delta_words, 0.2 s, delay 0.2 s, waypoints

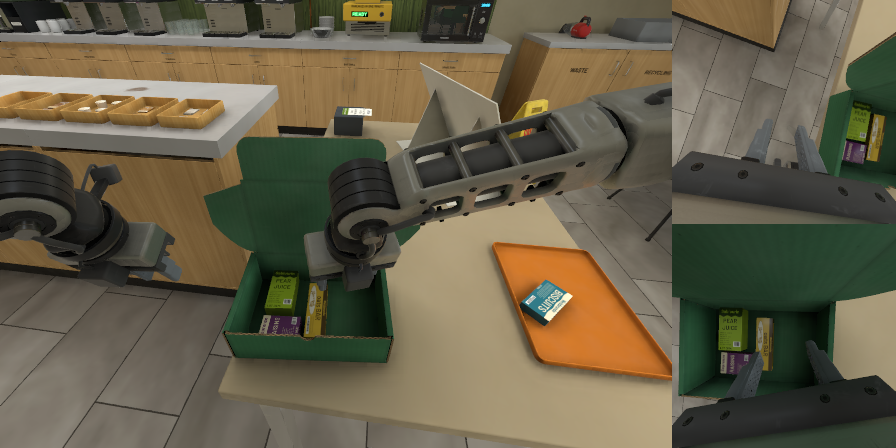R 13 351 288, -6 94 33, 98 -1 22, 60. L -267 335 287, 2 93 38, 100 0 -3, 32. Base. Head 0 40. Camera 1240, 0 64 77, 100 0 0

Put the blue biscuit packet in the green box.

R right 67 down 1 near 12 ccw 8 tipright 1 L right 0 cw 1
